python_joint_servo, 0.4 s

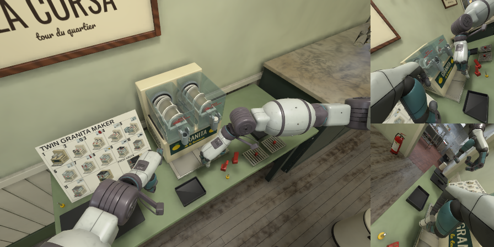R joints 51 40 -70 112 59 -52 -31, 515 13 126, 21 0 -98, 0 100 0, 8, tips 21 38 153, 23 77 155, 9 55 79. L joints 24 76 -39 128 56 -30 12, 509 252 255, 18 -17 -97, -74 63 -25, 28, tips 24 -24 133, 25 -92 135, 8 -54 92. Torso joints 560. Base. Camera 189 301 869, 58 -31 -75, -50 -87 -2
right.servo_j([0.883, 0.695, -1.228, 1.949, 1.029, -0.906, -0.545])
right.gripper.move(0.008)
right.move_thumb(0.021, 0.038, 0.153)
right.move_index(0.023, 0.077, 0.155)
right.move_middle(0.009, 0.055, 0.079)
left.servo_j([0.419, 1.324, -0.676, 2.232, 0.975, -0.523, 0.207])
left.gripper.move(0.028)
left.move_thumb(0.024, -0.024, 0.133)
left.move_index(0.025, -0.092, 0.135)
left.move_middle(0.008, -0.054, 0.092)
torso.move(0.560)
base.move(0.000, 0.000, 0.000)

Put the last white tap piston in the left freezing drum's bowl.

right.servo_j([0.988, 0.669, -1.174, 2.007, 1.106, -1.029, -0.477])
right.gripper.move(0.000)
right.move_thumb(0.023, 0.057, 0.147)
right.move_index(0.027, 0.058, 0.148)
left.servo_j([0.418, 1.323, -0.677, 2.231, 0.975, -0.523, 0.206])
left.gripper.move(0.029)
left.move_index(0.025, -0.092, 0.134)
